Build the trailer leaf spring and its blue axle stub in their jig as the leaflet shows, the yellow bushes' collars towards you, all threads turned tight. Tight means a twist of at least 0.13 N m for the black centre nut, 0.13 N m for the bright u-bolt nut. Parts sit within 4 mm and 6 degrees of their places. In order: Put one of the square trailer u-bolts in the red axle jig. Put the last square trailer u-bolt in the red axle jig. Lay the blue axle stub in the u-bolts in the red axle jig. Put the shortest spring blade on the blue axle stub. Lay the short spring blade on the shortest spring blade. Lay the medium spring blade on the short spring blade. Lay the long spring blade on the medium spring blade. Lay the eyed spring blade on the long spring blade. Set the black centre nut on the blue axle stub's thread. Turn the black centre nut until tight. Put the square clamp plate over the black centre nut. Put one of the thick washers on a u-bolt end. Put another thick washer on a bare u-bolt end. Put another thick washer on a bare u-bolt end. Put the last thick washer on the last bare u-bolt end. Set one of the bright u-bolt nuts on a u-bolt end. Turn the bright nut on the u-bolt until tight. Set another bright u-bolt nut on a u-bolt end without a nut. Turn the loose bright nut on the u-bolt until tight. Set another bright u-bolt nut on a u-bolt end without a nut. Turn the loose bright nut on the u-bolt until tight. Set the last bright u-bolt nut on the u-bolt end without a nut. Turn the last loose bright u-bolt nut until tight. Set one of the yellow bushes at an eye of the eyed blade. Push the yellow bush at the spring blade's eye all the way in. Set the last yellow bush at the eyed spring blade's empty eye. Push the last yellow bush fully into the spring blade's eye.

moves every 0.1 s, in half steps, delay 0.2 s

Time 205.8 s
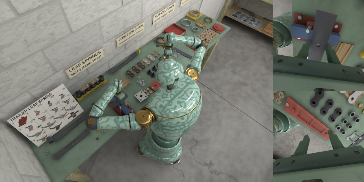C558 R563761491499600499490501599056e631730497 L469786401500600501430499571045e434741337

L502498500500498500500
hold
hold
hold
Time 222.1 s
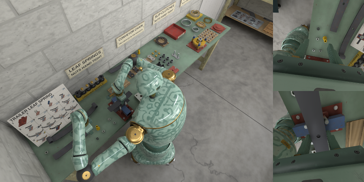C558 R469788399500600499430501571045e494741467 L424762333500600500429500571055e439731265

R502508500500500498500
R502508500
R500508500
R500508500
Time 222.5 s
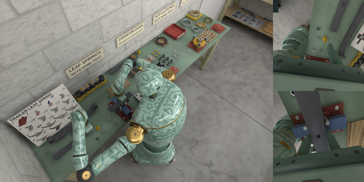C558 R469790399501600499430501571045e494743466 L424762333500600500429500571055e439731265

R502508500
R502508500
R502508500
R500508500
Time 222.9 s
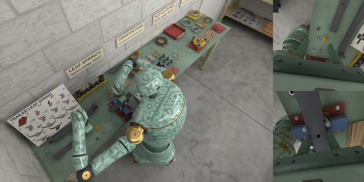C558 R469793399501600499430501571045e495745466 L424762333500600500429500571055e439731265

R500508500
R502508500
R502508500
R502508500
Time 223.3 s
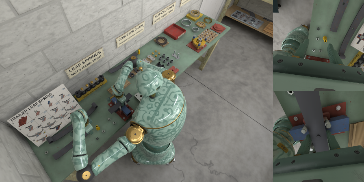C558 R469795399501600499430501571045e495746467 L424762333500600500429500571055e439731265

R500508500
R500508500
R500508500
R502508500
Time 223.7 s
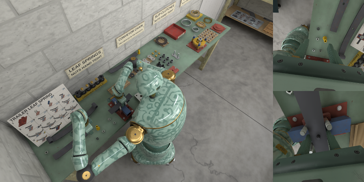C558 R469798399501600499430501571045e495748466 L424762333500600500429500571055e439731265

R502508500
R502508498
R500508500
R500506500
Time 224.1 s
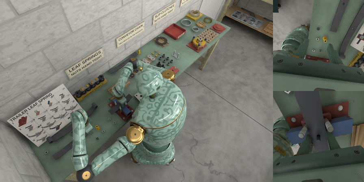C558 R469800399501600499430501571045e495750466 L424762333500600500429500571055e439731265

R502504500
hold
hold
R502506500500500500510 L487510497
R502502500 L472524494
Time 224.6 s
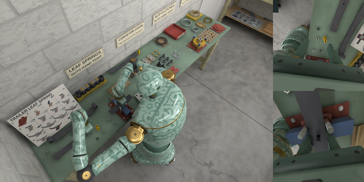C558 R469801399501600499430501571045e496751466 L424762333500600500429500571055e439731265

R500484500e498494498 L449544490
R500460500 L432558486
R502432502 L423568484500502502500
R506412509502504502500 L421568482
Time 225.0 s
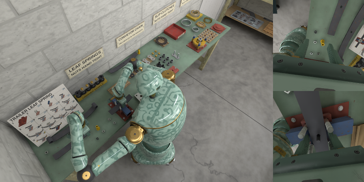C558 R469798399501600499430502571055e495749467 L414770331501600500429501571055e439734265

R517412531500508500500e518426525 L419568484500502502500
R530430555500512500500e541446547 L419568484
R541452577500514500500e563462564 L419570486500502502500
R549466588500514500500e578472571 L421568484
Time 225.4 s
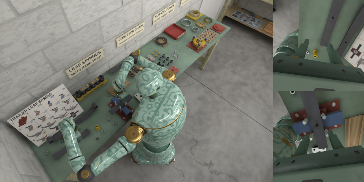C558 R472781405500600499434501575055e499735472 L397785328501600501430500571055e437738267

R552474591500514498500e589482571 L432568486501502504500
R550476594502514498500e593486564 L443564490
R550476594502514498500e600490559 L461548492
R550476594502514500500 L476530495
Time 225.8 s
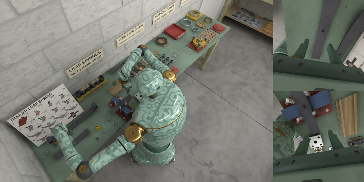C558 R482775424500600499442501581055e516730487 L383799326501600501431500572055e433742271

R550476594502514500500 L491514498
R550476594502514498500 L498504500
R550476594500514498500
R550476594500514500500 L500498500
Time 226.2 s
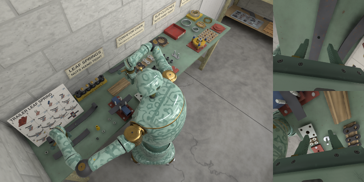C558 R492770443499600499450501587055e539729496 L380804325500600502431499572055e433743273

R550478594502514500500
R550478594502514498500
R547478586502514498500
R541480577502512500500
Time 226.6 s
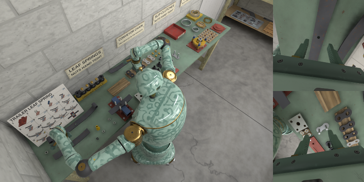C558 R501765462498600498459501591055e562729499 L380804325500600502431499572055e433743273

R530486557502508500500
R520492537
R510496516
R503500505
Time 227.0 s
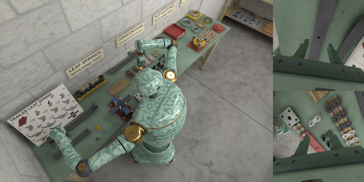C558 R508761474498600499464501593055e573731497 L380803325500600502431499572055e433743273

hold
hold
hold
hold
L500520500
